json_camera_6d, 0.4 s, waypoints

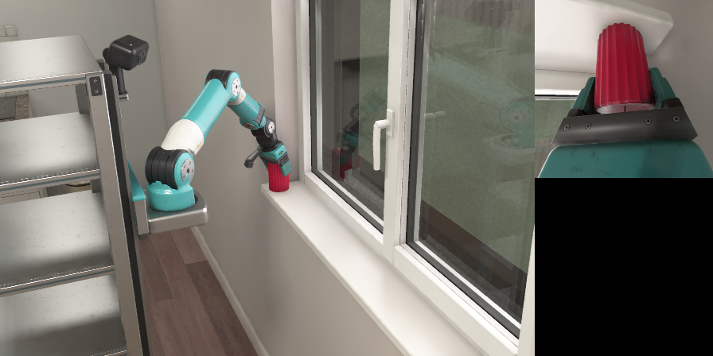R 41 -36 2342, 31 74 59, -69 -25 68, 72. Camera 951, -4 -92 -38
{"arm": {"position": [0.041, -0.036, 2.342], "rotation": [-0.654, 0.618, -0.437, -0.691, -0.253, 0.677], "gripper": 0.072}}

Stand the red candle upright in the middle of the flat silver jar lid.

{"arm": {"position": [0.041, -0.037, 2.341], "rotation": [-0.655, 0.617, -0.436, -0.690, -0.253, 0.678], "gripper": 0.088}}
